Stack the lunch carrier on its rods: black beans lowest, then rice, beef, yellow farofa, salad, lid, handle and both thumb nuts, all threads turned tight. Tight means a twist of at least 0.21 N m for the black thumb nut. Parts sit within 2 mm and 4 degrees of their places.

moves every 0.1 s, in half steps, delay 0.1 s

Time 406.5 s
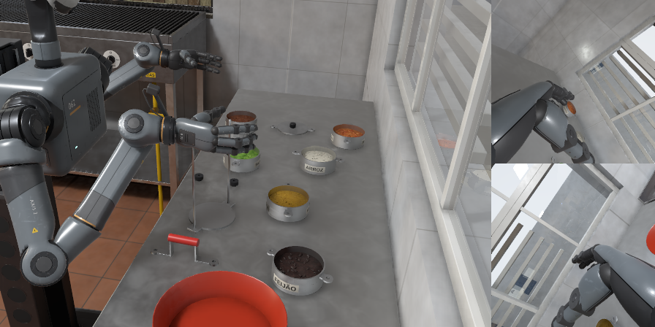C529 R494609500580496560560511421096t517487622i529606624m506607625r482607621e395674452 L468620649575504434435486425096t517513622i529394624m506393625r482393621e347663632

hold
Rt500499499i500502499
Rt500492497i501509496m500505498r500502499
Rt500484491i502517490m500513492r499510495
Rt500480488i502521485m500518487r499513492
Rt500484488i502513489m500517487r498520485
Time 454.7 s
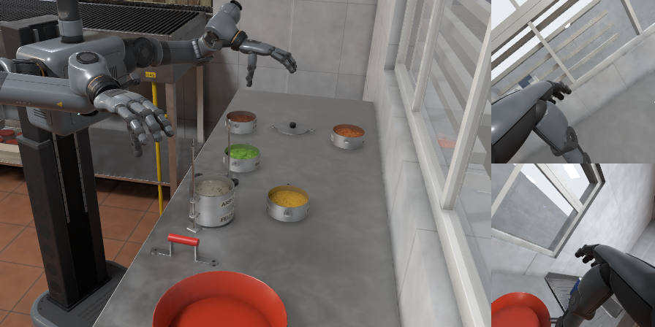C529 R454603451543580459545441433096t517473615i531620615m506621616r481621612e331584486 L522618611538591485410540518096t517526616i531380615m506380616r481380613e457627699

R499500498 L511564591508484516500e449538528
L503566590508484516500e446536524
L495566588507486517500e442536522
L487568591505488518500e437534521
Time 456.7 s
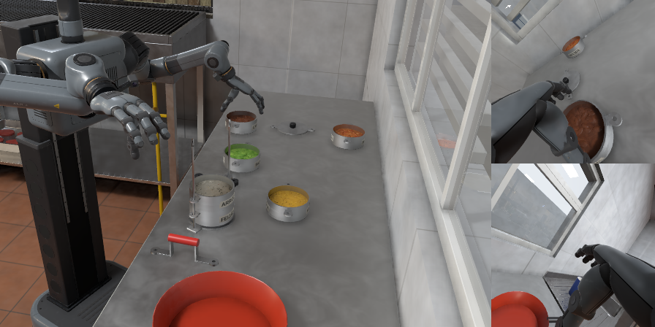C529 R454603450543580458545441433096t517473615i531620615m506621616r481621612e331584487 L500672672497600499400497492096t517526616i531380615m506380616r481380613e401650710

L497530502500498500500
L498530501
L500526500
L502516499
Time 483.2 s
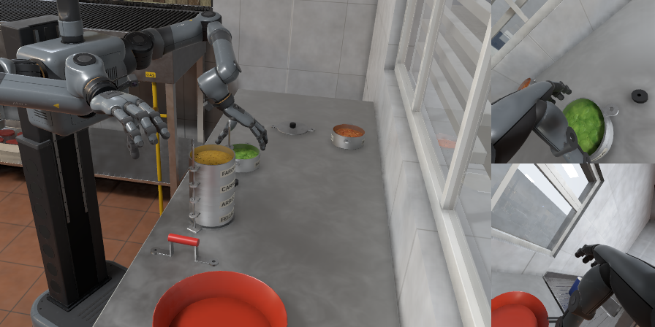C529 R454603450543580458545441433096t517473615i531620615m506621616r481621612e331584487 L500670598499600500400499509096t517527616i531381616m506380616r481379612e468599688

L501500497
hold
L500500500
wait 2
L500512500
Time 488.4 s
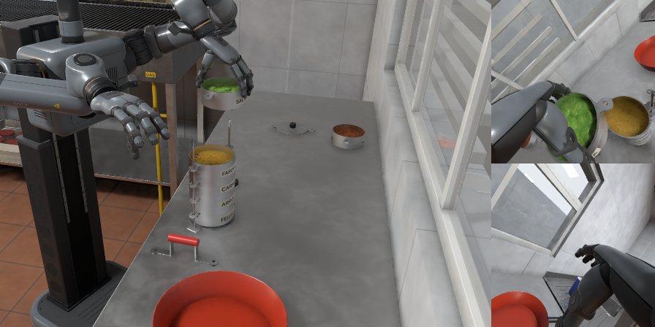C529 R454603449543580458545441433096t517473615i531620615m506621616r481621612e331584487 L483603543497600500406497535096t517515620i530387619m506385621r482390620e479583636

L477518416499506498500t498468503i500521505
L483538436499506498500i500520505r500508502
L491552462i500520506r500508502
L498554487i500520506r500508502
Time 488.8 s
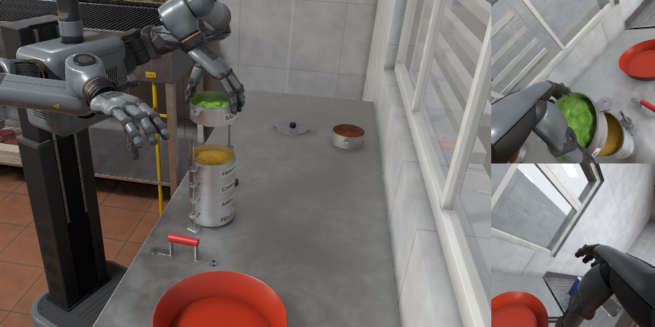C529 R453603449543580458545441432096t517473615i531620615m506621616r481621612e331584487 L478608524498600501408498540096t517515620i530388619m506385621r482390620e476583619

L500546500t499469503i500520506r500508502
L499534503498500501500i500521506m500520503r500508503
L499522503t498470503i500521506r500509503
L498508501i500521506r500509503
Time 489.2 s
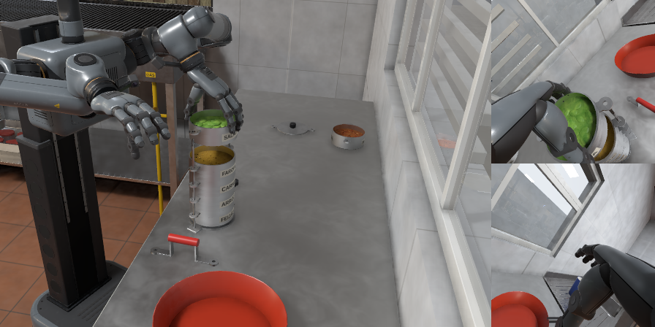C529 R454603450543580458545441433096t517473615i531620615m506621616r481621612e331584487 L478618522498600501408498540096t517514621i530387619m506384621r482390619e477587618

Li500521506r500510503
Li500521506r500510503
Li500521506r500510503
Lt498471503i500521506r500510503
Li500521506r500510503
Li500521506r500510503
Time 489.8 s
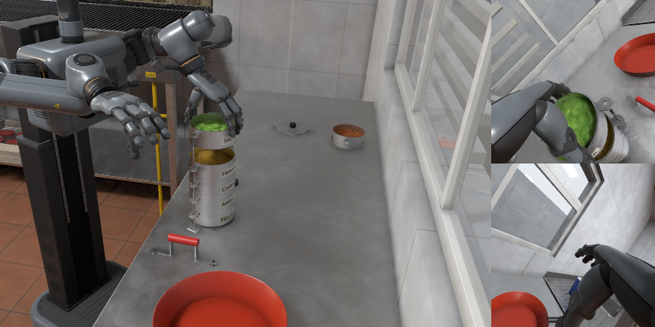C529 R454603449543580458545441433096t517473615i531620615m506621616r481621612e331584487 L478620522498600500408498540096t517515620i530387619m506385621r482390620e477588619

L499496503i500521506r500509503
Li500521506r500509503
Li500521506r500509502
L498498501i500521506m500521503r500508502
Lt498472503i500521506r500508502
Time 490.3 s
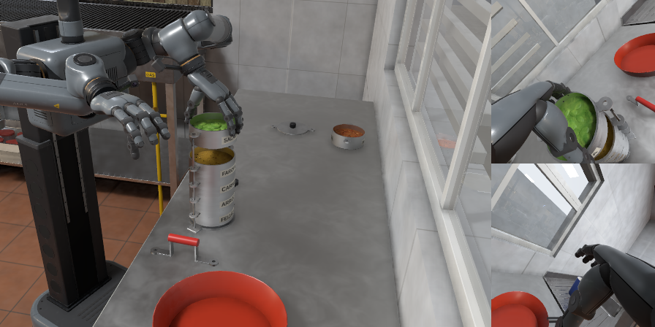C529 R454603449543580458545441433096t517473615i531620615m506621616r481621612e331584487 L478620523498600500408498540096t517515620i530387619m506385621r482390620e477588619

L497500499502502499500i500521506r500511503
L494502499i500521506r500511503
L497502499i500521506r500511503
L498504501i500521506r500511503
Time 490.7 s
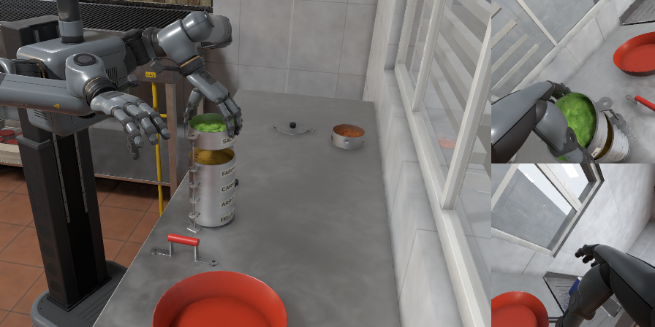C529 R454603449543580458545441433096t517473615i531620615m506621616r481621612e331584487 L477620522498600501409498541096t517515620i530387619m506385621r482390620e477588619

L498506501i500521506r500511503
L498508501i500521506r500511503
L498508501i500521506r500511503
L500508500t497473503i500521506r500511503
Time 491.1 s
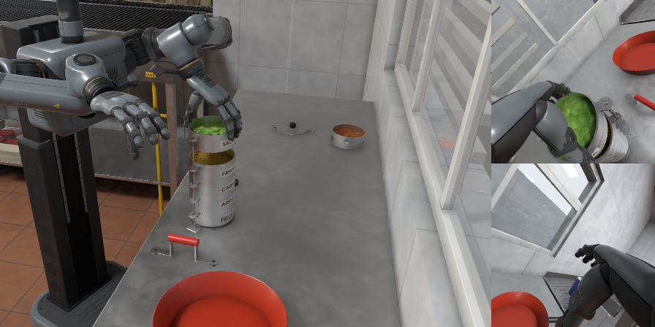C529 R454603449543580458545441433096t517473615i531620615m506621616r481621612e331584487 L477622522498600501409498541096t517515620i530387619m506385621r482390620e478589619

L500508500i500521506r500511503
L498506501i500521506r500511503
L498502501i500521506r500511503
Li500521505r500511503
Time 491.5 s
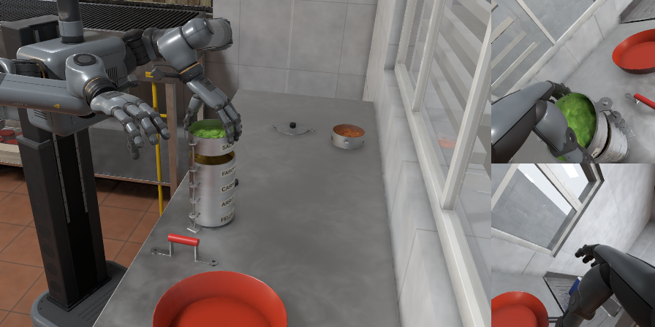C529 R454603449543580458545441433096t517473615i531620615m506621616r481621612e331584487 L477624522498600501409498541096t516515620i530387619m506385621r482390620e478590619

Li500521505r500511503
Lt498473503i500521505r500511503
Li500521505r500511503
L501506502i500521506r500511503
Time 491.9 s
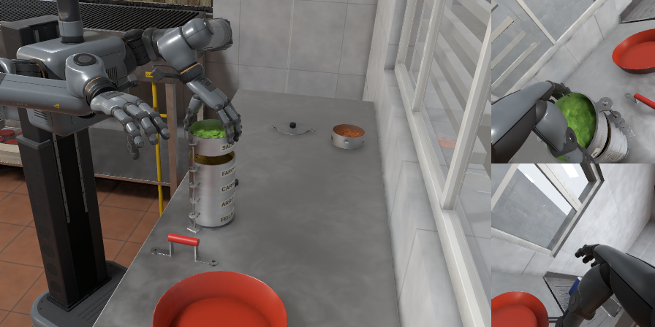C529 R454603449543580458545441433096t517473615i531620615m506621616r481621612e331584487 L478624522498600501409498541096t516515620i530388619m506385621r482390620e478590619

L501516502i500521506r500511503
L500520500i500521506m500521503r500511503
L498520501i500521505r500511503
L498518501i500521505r500511503
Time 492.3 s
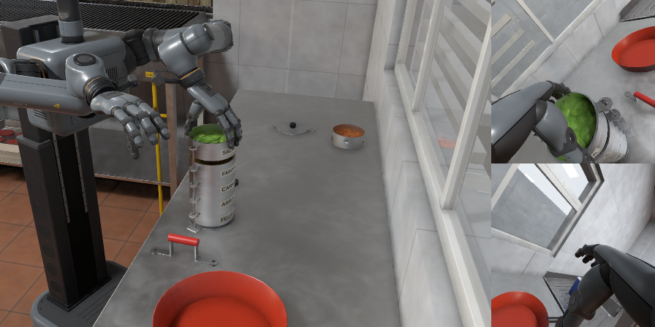C529 R454603449543580458545441433096t517473615i531620615m506621616r481621612e331584487 L478628522498600501409498541096t516515620i530388619m506385621r482390620e478591619

L501514502i500521505r500511503
L498508501i500521505r500511503
Lt499473503i501521506r500511503
Li501521506r500511503
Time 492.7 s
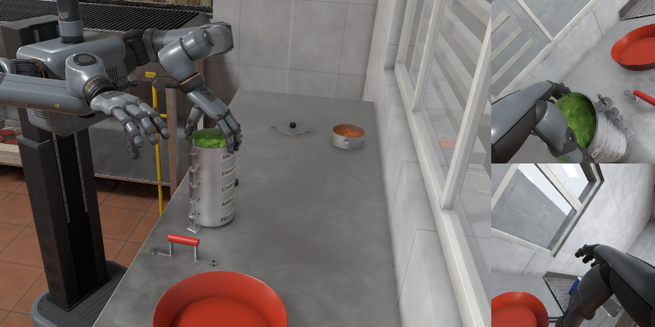C529 R454603450543580458545441433096t517473615i531620615m506621616r481621612e331584487 L478631522498600501409498541096t516515620i530388619m506385621r482390620e479592619

Li501521506r500511503
L500502500t499480504i501516505m500516503r500508502
Lt499493502i500505502m500505502r500503501
Lt500501500i500499500m500499500r500499500
Lt500500499i500499499m500498499r500498499
Lt500500499i500498498m500498498r500498498
Lt500500499i500498498m500498497r500497498
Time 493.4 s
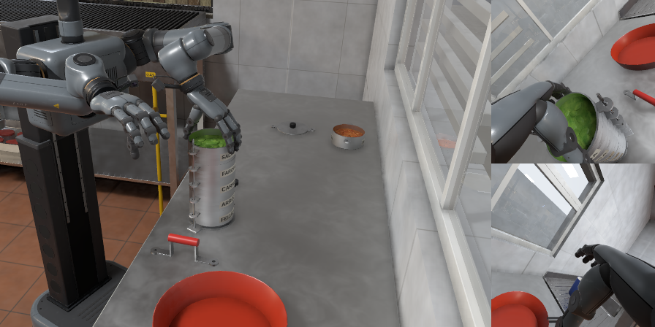C529 R454603450543580458545441433096t517473615i531620615m506621616r481621612e331584487 L478631522498600501409498541096t516519619i530386618m506383621r482389620e479593619

L503500501t500506498i501494496m500495496r499493496
Lt500511495i501493495r499491494
Lt501509496i501495497
Lt501504498i500499500m500500499
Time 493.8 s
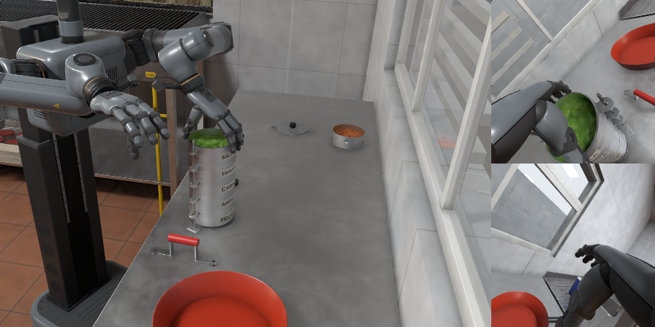C529 R454603449543580458545441433096t517473615i531620615m506621616r481621612e331584487 L478631522498600501409498541096t516524616i531380614m506379617r481382615e479593619

Lt500502499i500501502r500499499
hold
hold
hold
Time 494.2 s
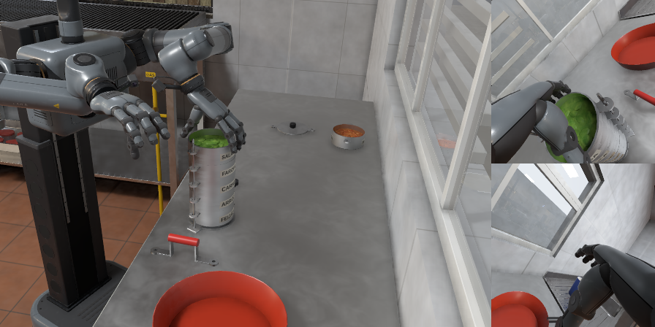C529 R454603449543580458545441433096t517473615i531620615m506621616r481621612e331584487 L478631522498600501409498541096t517528615i531380615m506379616r481379612e479593619

L500482500
L500462500
L499440503
L505424511
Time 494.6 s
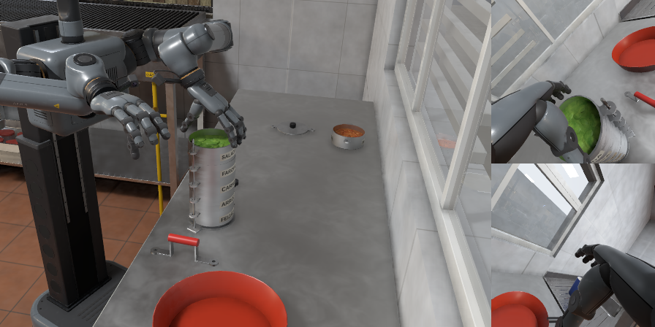C529 R454603449543580458545441433096t517473615i531620615m506621616r481621612e331584487 L478626522498600501409498541096t517528615i531380615m506379616r481379612e478591619

L521422534500498500500
L536432560499498498500
L549450583498498497500
L557464594498496497500
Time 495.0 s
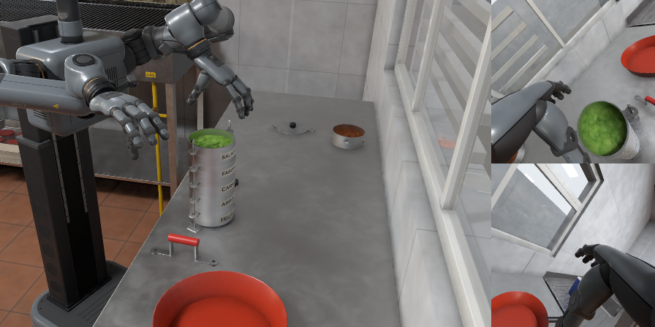C529 R453603449543580458545441432096t517473615i531620615m506621616r481621612e331584487 L483610532499600500408499540096t517528615i531380615m506379616r481379612e478585626

L559472598493496490500
L556478597490498482500
L555480598486498476500
L555482598483496471500
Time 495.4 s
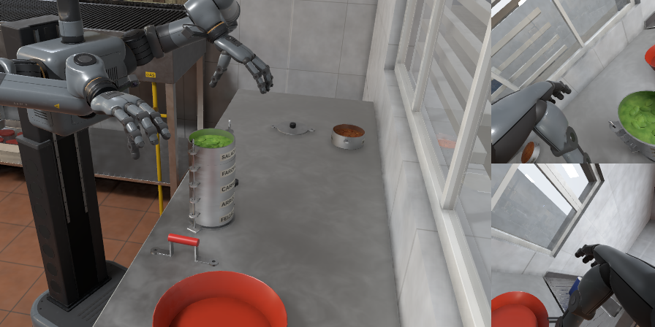C529 R454603449543580458545441433096t517473615i531620615m506621616r481621612e331584487 L497604553510599493408511538096t517528615i531380615m506379616r481379612e480584649

L555484598479496466500
L552486595478496464500
L546490585479496466500
L535492570483498471500
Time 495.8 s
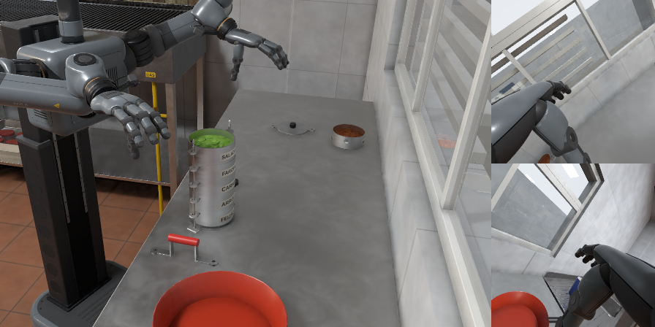C529 R454603450543580458545441433096t517473615i531620615m506621616r481621612e331584487 L510601574536591478414541530096t517528615i531380615m506379616r481379612e472586677

L525494548488498479500
L516496528493498486500
L509500513496500493500
hold
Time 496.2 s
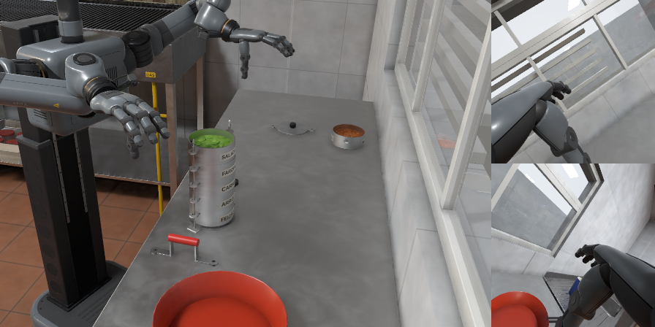C529 R454603450543580458545441433096t517473615i531620615m506621616r481621612e331584487 L515599583549582471421556525096t517528615i531380615m506379616r481379612e461586692

hold
hold
L505506511501492504500t500497501i500504502m500503502r500503502
L508514523500484507500t500491504i499509506m500508506r501509506
L516524538498476511500t500488506i499512508m500512508r501512508
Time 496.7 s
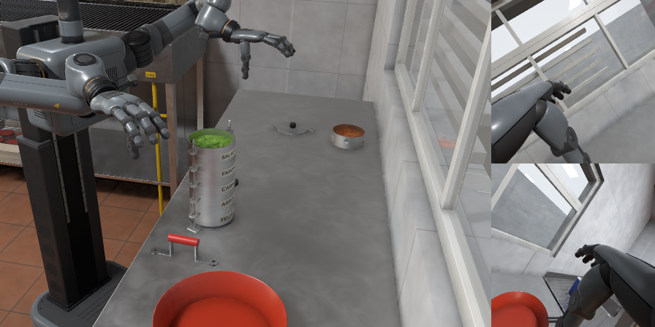C529 R454603450543580458545441433096t517473615i531620615m506621616r481621612e331584487 L516600585549583472420555523096t517527615i531381615m506379616r481379613e460586692

L520532551497468517500t500489506i499512507m500512507r501512506
L525540562496462519500t500494503i499513505m500513503r501512503
L528546570496456522500t500495502i499513502m500513501r501512501
L529550575495454521500t500491503i499510501m500512500r501511501
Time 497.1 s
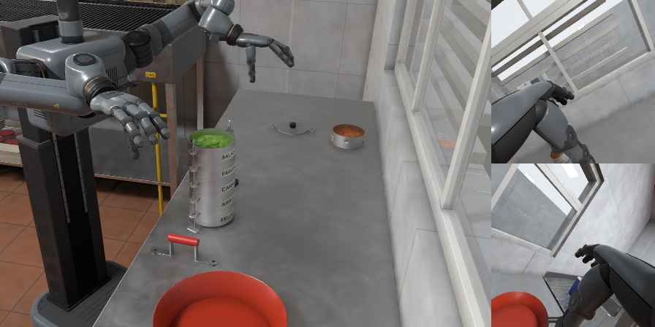C529 R454603450543580458545441433096t517473615i531620615m506621616r481621612e331584487 L520607595544588480411546502096t517515621i529396624m506394625r482395620e459586693

L530552576495452521500t500487502i499510500m500512500r501513500
L531552578493452519500t500488501i499511500m500512500r501512500
L531554578493452514500t500488500i499511500m500512500r501512500
L531554581493452512500t500490500i499510500m500510500r500505500
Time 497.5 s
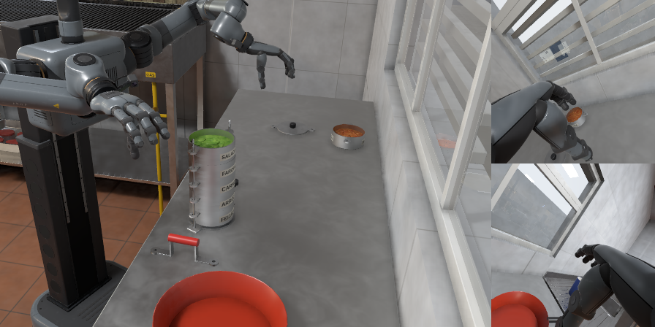C529 R454603449543580458545441433096t517473615i531620615m506621616r481621612e331584487 L527619612535593489410530467075t517502624i527411625m506411625r484411621e458587694

L531554581492450510500t500488500i500504500m500505500r500505500
L531558581492448506500t500499500i500500499m500501500r500504500
L529560579492450503500t500491499i500506499m500504499
L529558579492450506500t500499500i500502500m500501500
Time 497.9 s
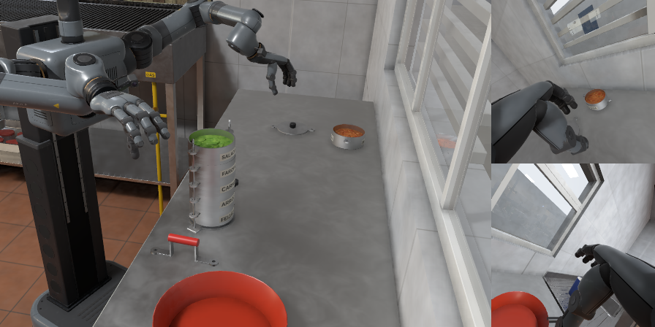C529 R454603450543580458545441433096t517473615i531620615m506621616r481621612e331584487 L534631630531595495428520434055t517490624i527419625m506419625r484419621e458589695

L531560581493450507500t500496500
L531560578493450512500
L530560576493450514500e523518484
L532560575494452516500e527518479
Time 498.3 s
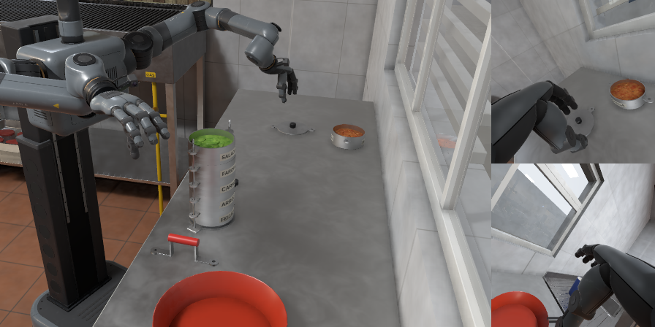C529 R454603450543580458545441433096t517473615i531620615m506621616r481621612e331584487 L541645648525597500457511411050t517487624i526421625m506421625r484420621e461593694

L531558574495454518500
L529558572493454519500
L528560570493456519500
L523562559496464515500
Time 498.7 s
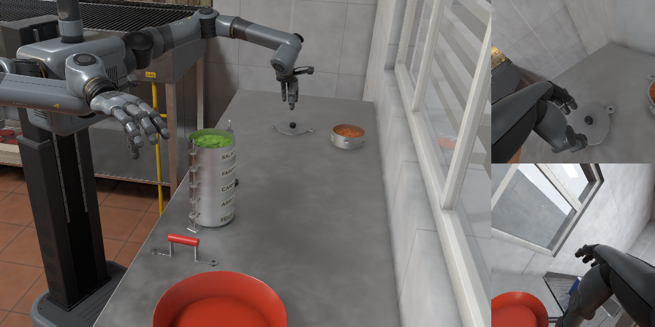C529 R454603449543580458545441433096t517473615i531620615m506621616r481621612e331584487 L547658664510599500491501400049t517486624i526421625m506420625r484420621e467598689

L516560542498474511500
L508548523499486506500
L503534508
L500516500
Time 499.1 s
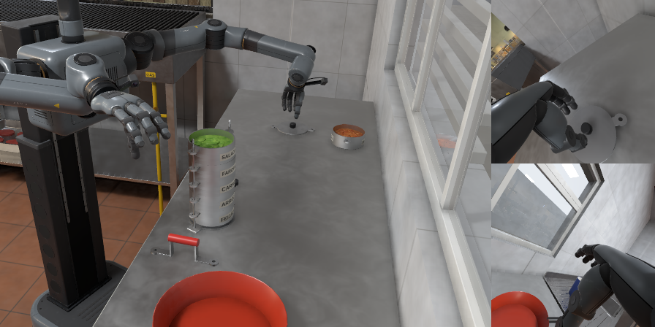C529 R454603450543580458545441433096t517473615i531620615m506621616r481621612e331584487 L551672673500600498512498401049t517486624i526421625m506420625r484420621e473606683

hold
hold
hold
hold
hold
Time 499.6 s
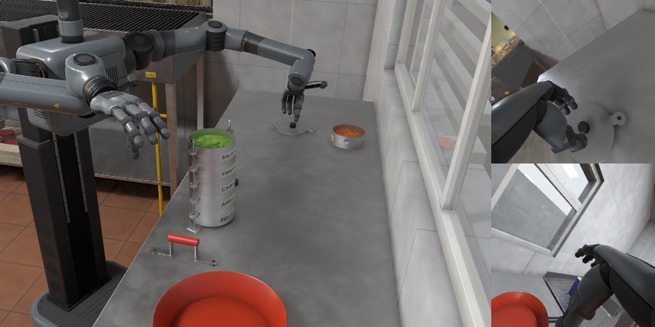C529 R454603450543580458545441433096t517473615i531620615m506621616r481621612e331584487 L551674673501600499512499401049t517486624i526421625m506420625r484420621e473606682

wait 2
L500512500
L500524500500498500500
L500530500
L500530500
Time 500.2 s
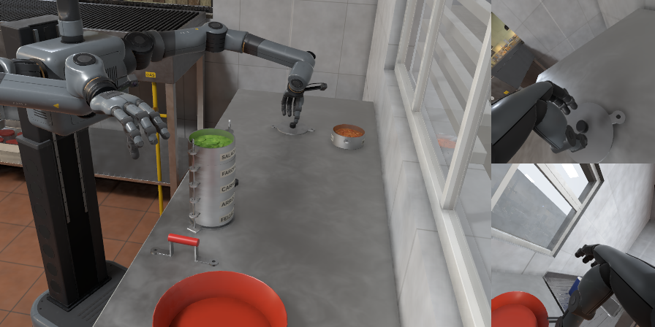C529 R454603450543580458545441433096t517473615i531620615m506621616r481621612e331584487 L551676673501600499512499401049t517486624i526421625m506420625r484420621e473608682

L500526500
L500520500
L500510500
hold
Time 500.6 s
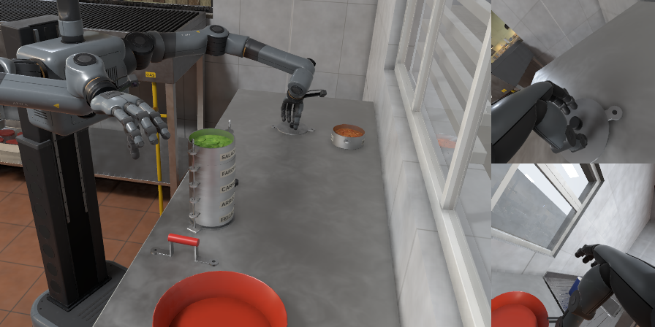C529 R454603450543580458545441433096t517473615i531620615m506621616r481621612e331584487 L551682673501600499513499401049t517486624i526421625m506420625r484420621e474610681

L500500500
hold
Lt500498500i500503500m500503500r500503500
Lt500492500i499508500m500508500r501508500
Lt500489500i499512500m500512500r501512500
Lt500489500i499512500m500512500r501512500
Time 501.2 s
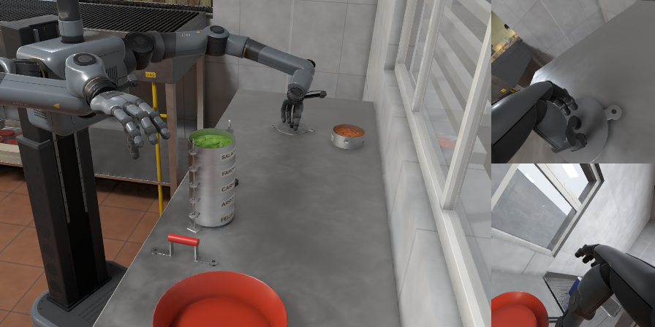C529 R454603450543580458545441433096t517473615i531620615m506621616r481621612e331584487 L551683673501600499513499401043t517484624i526424625m506424625r485424621e474610681

Lt500489500m500511500r501511500
Lt500491500i499506500m500505500r500505500
Lt500497500m500503500r500503500
Lt501489496i499507498m500504498r500505500
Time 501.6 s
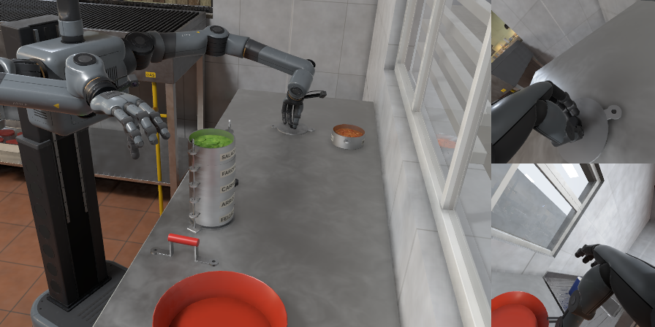C529 R454603450543580458545441433096t517473615i531620615m506621616r481621612e331584487 L551683673501600499513499401019t517472624i525436625m506436625r486437621e474610681

Lt502476490i499514495m500509496
Lt503472489i499515494m500510496
Lt502481493i499510496m500508496
Lt502483494i499509496
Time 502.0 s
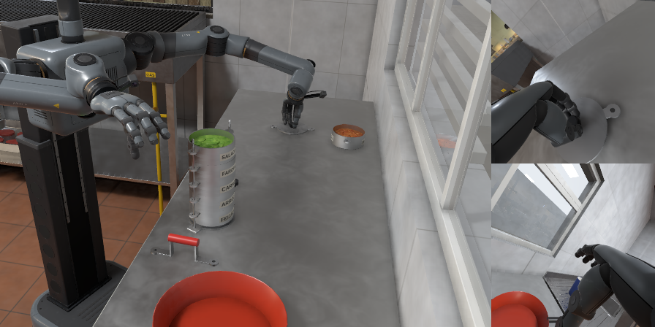C529 R454603450543580458545441433096t517473615i531620615m506621616r481621612e331584487 L551683673501600499513499401014t517468623i525440624m506436625r486442621e474610681

Lt502484495i499508497m500508497
hold
Rt500501501i500498502m500493502r500498501
Rt500505503i499493505m500463502r502482504
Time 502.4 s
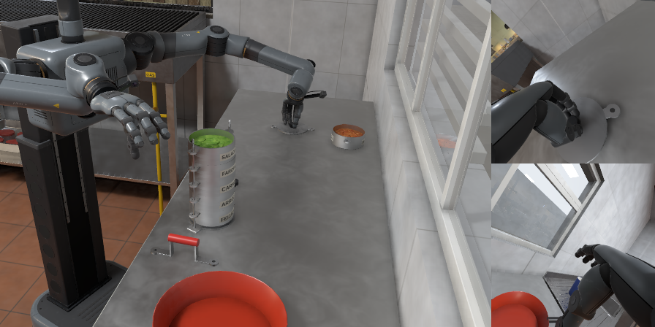C529 R454603450543580458545441433096t517473615i531620615m506621616r481621612e331584487 L551683673501600499513499401015t517469623i525439624m506436625r486442621e474610681

Rt500510505i499488507m500435483r505438495
Rt500511505i499488507m500437463r506426468
Rt500509504m500464464r504447452
Rm500488479r501480463
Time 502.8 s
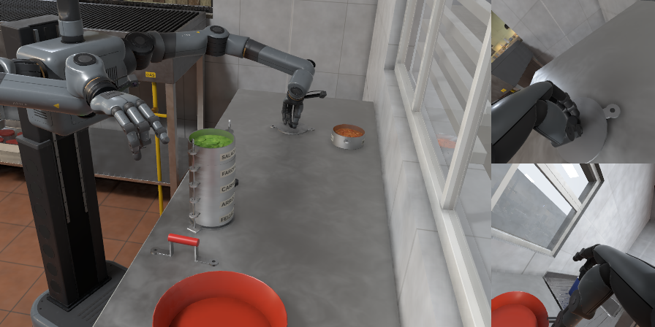C529 R454603450543580458545441433085t517482620i529609622m506556600r486560605e331584487 L551683673501600499513499401015t517469623i525439624m506436625r486442621e474610681

hold
Rm500499494r500500494
hold
hold
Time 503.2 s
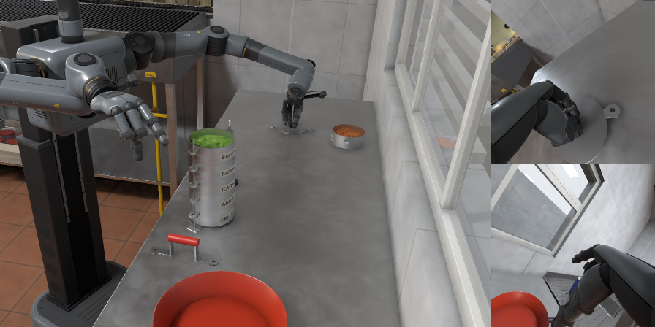C529 R454603450543580458545441433072t517487622i529606623m506544578r487540568e331584487 L551683673501600499513499401015t517469623i525439624m506436625r486442621e474610681

R501502502501500502500t500503501i500497501 L500496500
R503514508503496505500 L500482500
R506528515504492509500t500502501 L499462498t502483494m500509496
R510546525507486514500 L495442489500506500500
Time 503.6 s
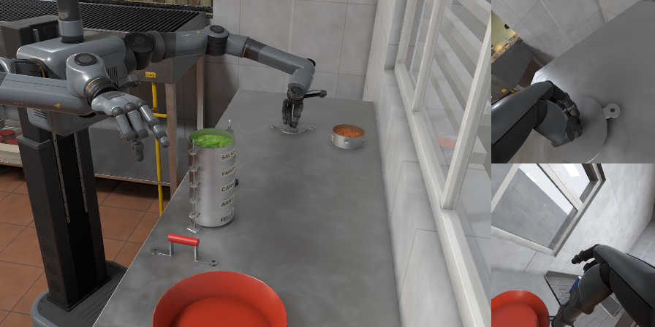C529 R454604450542581460547443432069t517489622i529604624m506544575r487541566e331584487 L551681673501600499513499401015t517469623i525439624m506436625r486442621e474610681

R512562533511482519500 L488430475500512500500
R517578539512478525500 L477432452500522500500t503479492i499511496m500511496
R520588544514476527500 L468442432500532500500t503475490i499513495m500512495
R523594548516474528500 L461448418500538500500t504472488i499516494m500513495
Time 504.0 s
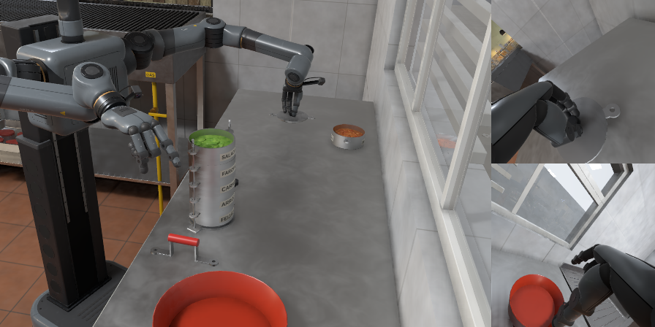C529 R457618458534590471563456436067t517490623i529603624m506544575r487541566e334584486 L548667668501600499503499400014t517468623i525439624m506436624r486442621e471603685

R523596548516472528500 L459448412498540501500m500513494
R521596546516474528500 L458450410499540503500t503473489i499515494
R521596546515474526500e550500492 L458448410501540502500t503475490i499514495
R520598544514476524500 L458450410500542500500t503476491i499513495m500512495
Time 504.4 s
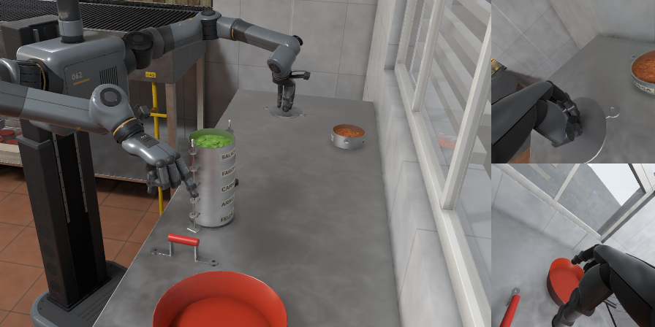C529 R461639469517598488582479447067t517490623i529603624m506544575r487541566e342585483 L539656649501600499473499404014t517468622i525440624m506436625r486442621e468598687

R518594541513478523500 L459450412498542501500t503478491i499512495
R513584530510482518500 L459448412498540501500t503479492i499511496
R508570519507488510500 L457448408500540500500t503480493m500511495
R503552508 L457448408501542502500i499510496e515486475
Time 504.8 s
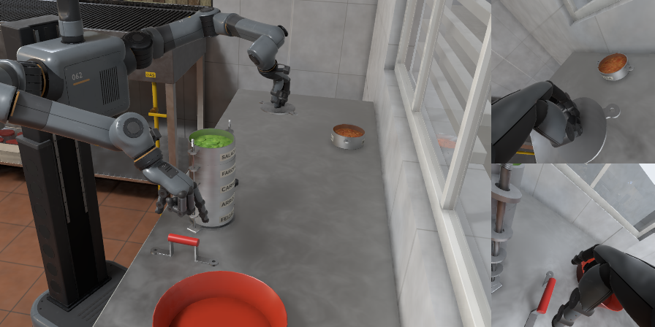C529 R465660478501600499592498461067t517490623i529603624m506544575r487541566e354587482 L530644629502600499444500417014t517468622i525440624m506436625r486442621e469595686

R499534503501498502500 L457448408500542500500e515486473
R498516501500500500500 L457450411500540500500e518490469
L458448413498542501500e519492463
L459448412498542501500t503477491i499512496m500512495e519490460
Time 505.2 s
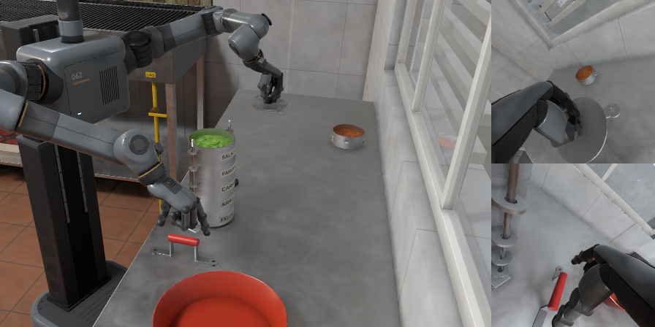C529 R465669479499600500593501463067t517490623i529603624m506544575r487541566e357590481 L520633609502600499421501439014t517468623i525440624m506436624r486442621e472593679

L459450412500540500500t503476491e520488455
L458448410500542500500
R499500498 L458450410498542501500
L458452410498540501500t503477491
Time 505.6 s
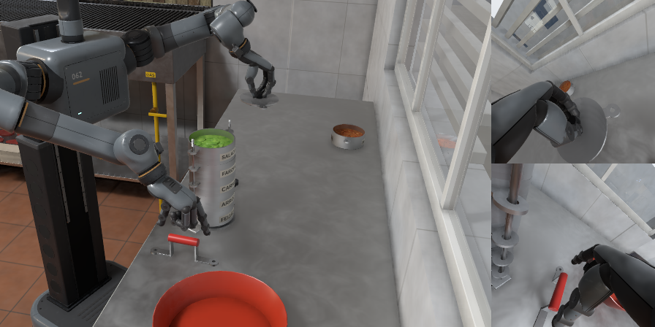C529 R465668479499600500593501463067t517490623i529603624m506544575r487541566e357590481 L510621589501600499405501468014t517468623i525440624m506436624r486442621e477590670

L457452408500538500500
L458458405500536500500t503478492
L457464404497536499500
L455472402497532499500
